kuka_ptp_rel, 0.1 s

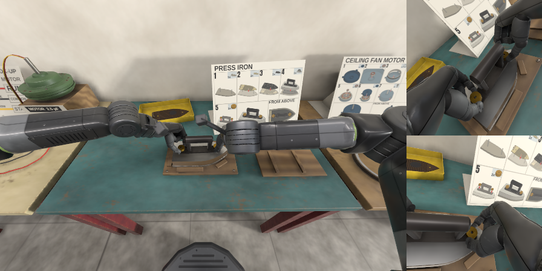R joints 103 33 -96 123 -130 85 -61, 489 -53 72, 9 29 -95, 94 -35 -2, 9, tips 15 31 124, 15 65 125, 7 44 64, -10 41 57, -21 41 52. L joints 108 50 -103 116 79 -44 46, 482 84 72, -15 -24 -96, -86 51 1, 8, tips 16 -32 124, 15 -66 125, 7 -44 67, -10 -40 59, -21 -40 54. Torso joints 179. Base. Head 0 37. Camera 165 0 479, 68 0 -73, 0 -100 0

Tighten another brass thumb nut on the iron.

R: PTP_REL {A1 -0.32, A2 -2.54, A3 0.07, A4 -1.75, A5 1.52, A6 4.15, A7 5.59}
R: GRIP(0.0)
R: SET_thumb({thumb_x -0.6, thumb_y -4.6, thumb_z 1.1})
R: SET_index({index_x -0.8, index_y 5.4, index_z 1.3})
R: SET_middle({middle_x 0.0, middle_y 0.3, middle_z -1.0})
L: PTP_REL {A1 -0.90, A2 -0.53, A3 0.72, A4 -2.00, A5 4.64, A6 -0.41, A7 -7.46}
L: GRIP(0.0)
L: SET_thumb({thumb_x 0.2, thumb_y 5.0, thumb_z 1.2})
L: SET_index({index_x -1.0, index_y -5.4, index_z 1.5})
SET_torso({t1 1.2})
